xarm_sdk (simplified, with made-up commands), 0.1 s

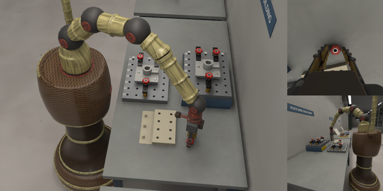R 651 -309 29, -1 1 -100, -26 -97 -1, 51. Base. Camera 494 -1280 1427, -5 67 -74, 100 8 0
arm.set_servo_cartesian([650.8, -308.6, 28.8, -179.5, 0.5, -15.1])
arm.set_gripper_position(327)
base.move(0.0, 0.0, 0.0)

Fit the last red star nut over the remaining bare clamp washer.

arm.set_servo_cartesian([650.8, -308.6, 28.4, -179.5, 0.5, -15.1])
arm.set_gripper_position(172)
base.move(0.1, -0.2, 0.0)
